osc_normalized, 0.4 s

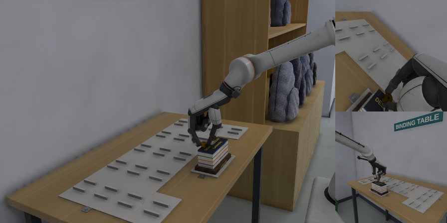R 541 63 101, 0 1 -100, 98 19 1, 6, tips 16 47 177, 27 85 178, 9 63 100, -14 58 89, -30 57 80. Base. Camera 137 1026 542, 47 -83 -30, -88 -48 -5

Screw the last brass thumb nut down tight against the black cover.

[0.000, 0.000, 0.000, 0.000, 0.000, 0.000, 0.88, 0.004, -0.079, 0.015, -0.018, 0.075, 0.016, 0.000, 0.000, 0.000, 0.000, 0.000, 0.000, 0.000, 0.000, 0.000, 0.000, 0.000, 0.000]
